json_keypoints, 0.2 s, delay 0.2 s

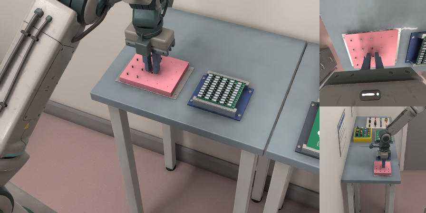R 611 39 834, 0 0 -100, 15 -99 0, 13. Camera -48 -481 1651, 52 40 -76, 56 -83 -5
{"arm": {"points": [611.3, 39.3, 953.8, 608.8, 54.9, 833.8, 613.6, 22.6, 833.9]}}

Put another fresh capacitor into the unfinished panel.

{"arm": {"points": [611.4, 39.0, 953.9, 609.7, 48.4, 833.9, 612.7, 28.6, 834.0]}}
